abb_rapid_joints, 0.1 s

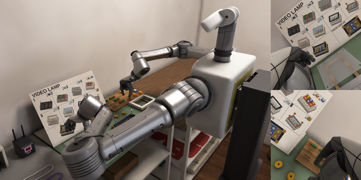R joints 70 46 -67 103 -134 78 -107, 630 -85 129, -1 -1 -100, 100 0 -1, 18, tips 15 27 134, 16 75 136, 7 47 77, -11 43 71. L joints 24 79 -44 134 34 -64 69, 537 350 124, 0 0 -100, -100 0 0, 104, tips 8 17 129, 25 -119 131, 6 -119 132, -11 -120 128. Torso joints 795. Base. Camera -246 914 830, 56 -70 -45, -78 -63 1
T_ROB_R: MoveAbsJ [70.1,45.8,-67.4,102.6,-133.5,77.7,-107.0], vmax, fine, tool0;
T_ROB_R: g_MoveTo 18.1;
T_ROB_R: Set_thumb [14.7,26.8,134.1];
T_ROB_R: Set_index [16.2,74.7,135.8];
T_ROB_R: Set_middle [6.6,47.4,77.4];
T_ROB_R: Set_ring [-10.8,43.3,70.9];
T_ROB_L: MoveAbsJ [23.8,78.8,-44.0,133.7,34.1,-64.3,68.8], vmax, fine, tool0;
T_ROB_L: g_MoveTo 103.7;
T_ROB_L: Set_thumb [8.0,16.7,129.3];
T_ROB_L: Set_index [24.7,-118.6,131.4];
T_ROB_L: Set_middle [6.4,-119.5,131.7];
T_ROB_L: Set_ring [-11.1,-119.7,127.5];
Set_torso [795.4];
Set_base [0.0,0.0,0.0];

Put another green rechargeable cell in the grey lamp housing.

T_ROB_R: MoveAbsJ [69.2,47.0,-67.4,90.5,-130.6,67.7,-117.4], vmax, fine, tool0;
T_ROB_R: g_MoveTo 18.0;
T_ROB_R: Set_thumb [14.4,27.0,134.7];
T_ROB_R: Set_index [16.0,74.4,135.7];
T_ROB_R: Set_middle [6.6,47.9,78.8];
T_ROB_R: Set_ring [-10.9,43.2,71.3];
T_ROB_L: MoveAbsJ [23.7,78.9,-44.0,133.7,34.1,-64.2,68.8], vmax, fine, tool0;
T_ROB_L: Set_thumb [7.8,16.4,129.4];
T_ROB_L: Set_index [24.6,-118.4,130.8];
T_ROB_L: Set_middle [6.4,-120.0,131.4];
T_ROB_L: Set_ring [-11.1,-119.5,127.6];
Set_base [0.0,0.1,0.0];
